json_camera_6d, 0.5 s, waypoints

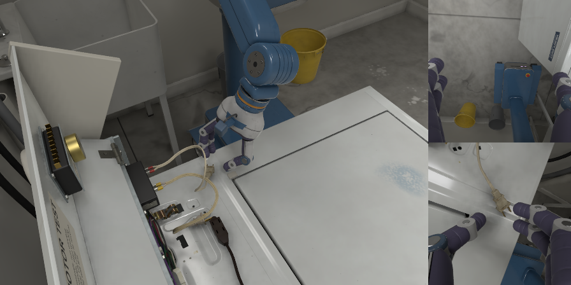R 11 30 771, -36 69 63, -76 -61 23, 33, tips 0 -25 146, 12 24 147, -12 24 147. L 619 -285 782, 9 68 73, -90 37 -24, 126, tips 0 75 145, 12 -74 147, -12 -74 147. Camera 628, -9 -68 -73
{"right": {"position": [0.011, 0.030, 0.771], "rotation": [-0.540, 0.397, -0.743, -0.761, -0.607, 0.229], "gripper": 0.033, "thumb": [0.000, -0.025, 0.146], "index": [0.012, 0.024, 0.147], "middle": [-0.012, 0.024, 0.147]}, "left": {"position": [0.619, -0.285, 0.782], "rotation": [0.434, 0.632, -0.642, -0.897, 0.374, -0.237], "gripper": 0.126, "thumb": [0.000, 0.075, 0.145], "index": [0.012, -0.074, 0.147], "middle": [-0.012, -0.074, 0.147]}}

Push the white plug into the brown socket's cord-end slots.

{"right": {"position": [-0.011, 0.048, 0.735], "rotation": [-0.511, 0.004, -0.859, -0.681, -0.611, 0.403], "gripper": 0.033, "thumb": [0.000, -0.026, 0.146], "index": [0.012, 0.024, 0.147], "middle": [-0.012, 0.025, 0.147]}, "left": {"position": [0.619, -0.285, 0.781], "rotation": [0.434, 0.632, -0.642, -0.897, 0.374, -0.237], "gripper": 0.126, "thumb": [0.000, 0.075, 0.145], "index": [0.012, -0.074, 0.147], "middle": [-0.012, -0.074, 0.147]}}
